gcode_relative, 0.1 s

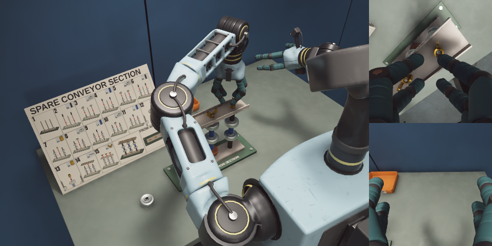R 584 -271 284, 90 8 -44, 9 -100 -1, 112, tips 19 -66 131, 19 66 131, -19 66 131, -19 -66 131. L 497 -37 263, 0 0 -100, -62 -78 0, 15, tips 19 16 131, 19 -16 131, -19 -16 131, -19 16 131. Base. Camera -214 439 941, 67 -30 -68, -44 -90 -4

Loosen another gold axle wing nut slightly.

T2 G91 G1 X-0.5 Y11.2 Z-0.2 A0.0 B-0.1 C-8.6 S15.6
